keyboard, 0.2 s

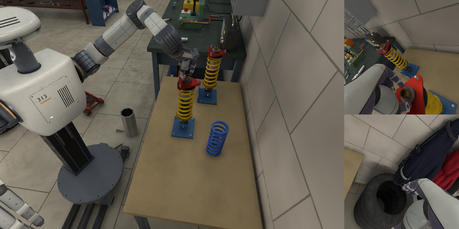R -273 346 112, 0 100 0, 86 0 -52, 96, tips 15 -12 123, 21 106 124, 4 106 125, -13 107 122, -28 104 102. L 67 482 690, 0 100 0, -65 0 -76, 19, tips 15 -23 125, 15 -70 125, 7 -44 74, -10 -40 66, -21 -39 60. Base. Camera 840, 0 73 69, 100 0 0

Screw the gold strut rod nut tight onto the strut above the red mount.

L> x8 thumb 0 -6 0 index -1 5 0
